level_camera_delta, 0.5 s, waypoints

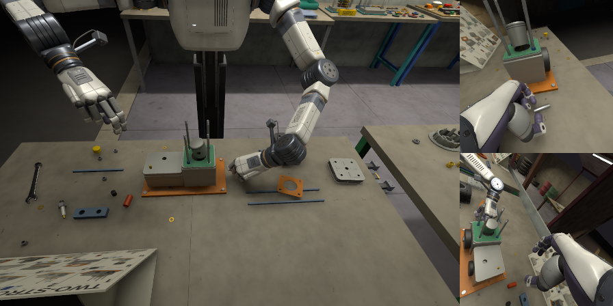R -276 353 427, 13 99 -11, 75 -17 -64, 52, tips 15 13 125, 24 80 126, 6 80 125, -10 40 66, -21 40 60. L 67 606 502, -12 91 41, 96 0 28, 11, tips 18 -28 107, 18 -65 108, 6 -43 74, -10 -40 66, -22 -39 60. Base. Camera 626, 3 72 69, 100 -5 0

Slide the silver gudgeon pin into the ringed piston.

R500500500t500500500i500500500m500500500r500500500l499500499 L494523498500501500501t500500499i500501499m500500499r500500500l500500500 B500500500
